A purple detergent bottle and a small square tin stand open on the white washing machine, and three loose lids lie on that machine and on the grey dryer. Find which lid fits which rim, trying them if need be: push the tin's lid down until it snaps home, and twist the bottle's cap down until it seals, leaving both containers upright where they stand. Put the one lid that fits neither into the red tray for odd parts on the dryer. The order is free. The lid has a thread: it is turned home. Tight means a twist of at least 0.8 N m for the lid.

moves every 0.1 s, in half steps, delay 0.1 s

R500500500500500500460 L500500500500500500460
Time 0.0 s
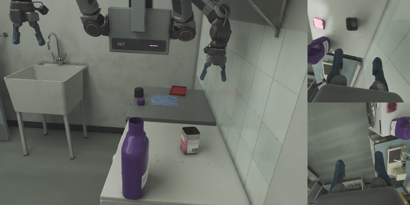C523 R396535435500600500600500494072e416469498 L561567463500600500600500494072e521474486

R506514506500498500460 L488512505500510500460e498498503
R516536516500496500460 L468528511497526501460e498494508
R528564531498492499460 L443550518495546501460e498494508
R539588544497488501461 L423568524495562501460e501496503
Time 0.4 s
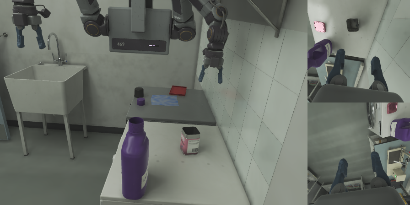C523 R398540438500600500600500496048e417468499 L556572464500600499598500480055e521474487

R545602550497486501500 L408578530494572503463e506502494
R548606553497486501500 L405582532494576503500e513510482
R548606553498486499500 L403582531493578505500e518522469
R550606553498486499500 L403582531494578506500e521534457
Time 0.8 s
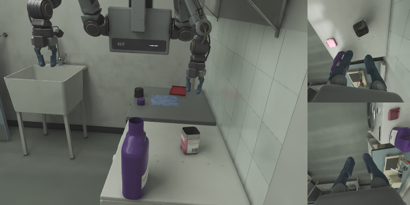C523 R406559447500600498600500505018e421468498 L540587469497600496579500438019e522476484

R550608553498486499500 L402582533494578506500e517548447
R549608552498486499500 L403582531494578506500e508562442
R548608553498486499500 L402582533495578509500e497576442
R548608553497486498500 L402582533497578510500e481584449
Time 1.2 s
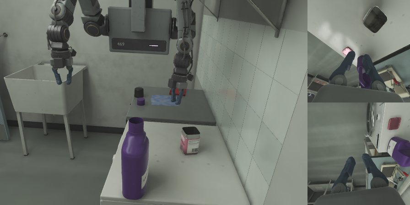C523 R414577455500600497599500513018e423471494 L525600474492600495546500411018e524483477

R549606554496486500500 L402584533499578509500e481592454
R549606554496486500500 L402584533499578509500e485598459
R550602557496486500500 L402584533499576509500e492604463
R549600563497486498500 L403582536499576509500e488610472
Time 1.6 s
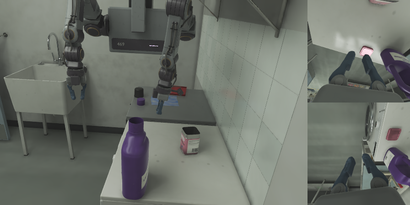C523 R424599466501600495597500523018e428484481 L504618481485599502492500400018e521504466

R549594570495484497500 L403582536502578508500e485612482
R551590576493482496500 L405582535502578508500e480612491
R551584583492482498500 L406582533503578506500
R551578590490482497500e523610465 L408582534503576506500e469612514
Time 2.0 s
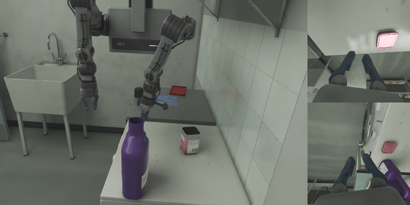C523 R433616479503600492595500533018e434501472 L487633487483598511446500416018e516524465

R551574595490480497500e509618473 L417574530504568505500e473602522
R551570595490480494500e504628481 L435558524504554505500e480586523
R551568595490480494500e504638493 L460536513502536504500e479550520
R552568598490480494500e503648506 L480518507e488524512
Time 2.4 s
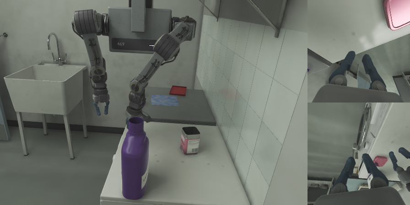C523 R442629496507599486590500544018e436524468 L474644492486597520420500440018e511539469

R554566599491480495500e499652522
R552566598491480495500e507648539
R546558587491484495500e517626547
R536546572493486496500e512598547
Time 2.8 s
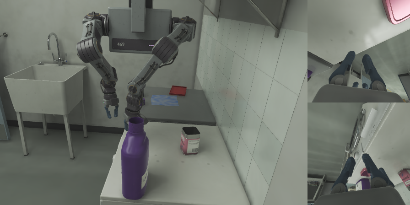C523 R451641514512598482584500555018e437550474 L473645492486597520418500442018e511540469

R522528545e504560533
R510514522498496499500e498528515
Re498508503 L500500500
hold
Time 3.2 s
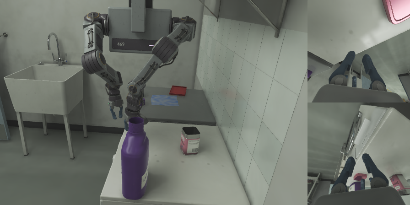C523 R454645519514597480582500558018e437557478 L473645492486597520418500442018e511540469

hold
B500500501
B502498506
B504496515
B507493526
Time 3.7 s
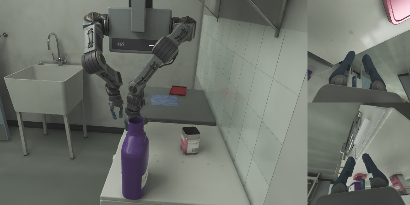C523 R454645519514597480581500558018e437558477 L474645492486597520419500442018e511540469

B510491537
B513488546
B516486555
B518485562
